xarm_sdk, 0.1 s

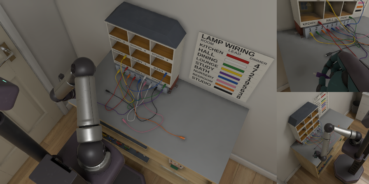R 399 381 60, 39 32 -86, 64 -77 0, 0, tips 18 35 106, 18 56 107, 7 45 63, -10 42 56, -22 41 51. Base. Camera -88 -370 1327, 43 30 -85, 51 -86 -5
arm.set_servo_cartesian([398.7, 380.6, 59.8, -180.0, -30.2, 39.5])
arm.set_gripper_position(2)
arm.move_thumb(18.1, 35.4, 105.8)
arm.move_index(18.5, 56.2, 107.4)
arm.move_middle(6.7, 45.1, 62.9)
arm.move_ring(-10.3, 41.8, 56.2)
arm.move_little(-21.8, 41.1, 51.1)
base.move(0.0, 0.0, 0.0)

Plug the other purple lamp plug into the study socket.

arm.set_servo_cartesian([346.8, 360.8, 110.0, -180.0, -30.1, 33.0])
arm.set_gripper_position(0)
arm.move_thumb(20.1, 48.4, 98.8)
arm.move_index(21.5, 43.2, 99.4)
arm.move_middle(6.7, 44.3, 63.6)
arm.move_ring(-10.2, 43.3, 55.5)
arm.move_little(-21.3, 40.8, 51.2)
